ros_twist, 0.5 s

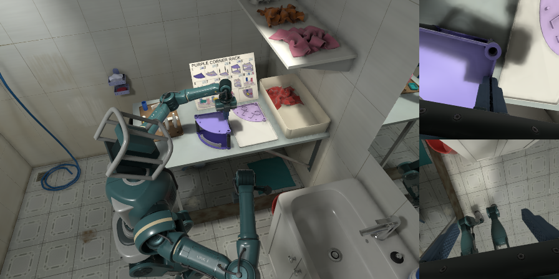R 381 -202 181, 0 0 -100, -18 -98 0, 110. L 550 349 146, 0 0 -100, 98 -21 0, 2. Base. Camera 118 -654 1165, 21 64 -74, 93 -37 -6

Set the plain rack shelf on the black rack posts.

right_twist: {linear: {x: 0.000, y: 0.000, z: 0.000}, angular: {x: 0.00, y: 0.00, z: 0.00}}
right_gripper: {position: 0.110}
left_twist: {linear: {x: 0.000, y: 0.001, z: -0.043}, angular: {x: 0.00, y: 0.00, z: 0.00}}
left_gripper: {position: 0.000}
cmd_vel: {linear: {x: 0.000, y: 0.000}, angular: {z: 0.000}}
